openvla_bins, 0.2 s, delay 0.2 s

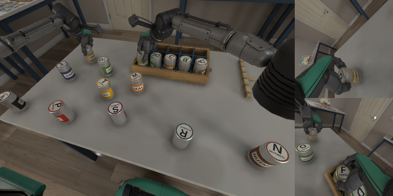R -23 -191 585, -25 63 74, -24 -78 58, 44, tips 15 15 124, 24 73 126, 7 73 125, -9 40 58, -21 40 53. L -306 -247 659, -25 58 78, -3 80 -60, 43, tips 15 -16 124, 23 -74 126, 6 -73 125, -11 -43 56, -22 -41 50. Base. Head 17 43. Camera 1244, -5 -61 -79

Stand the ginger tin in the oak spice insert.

128 128 128 129 128 129 78 128 128 128 128 128 128 128 128 128 128 129 128 128 128 128 128 128 128 128 128 128 76 128 128 128 128 128 128 128 128 128 128 128 128 128 128 128 128 128 128 128 128
